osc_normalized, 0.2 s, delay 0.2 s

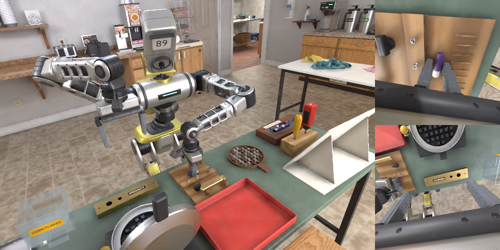R 384 -295 335, 0 0 -100, 0 -100 0, 110. L 332 -37 28, 0 0 -100, -99 17 0, 21. Base. Camera 994 -418 671, -77 43 -47, 52 85 -8

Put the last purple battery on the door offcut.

[0.000, 0.000, 0.000, 0.000, 0.000, 0.000, -1.00, 0.000, 0.000, 0.000, 0.000, 0.000, 0.000, 1.00, 0.000, 0.000, 0.000]
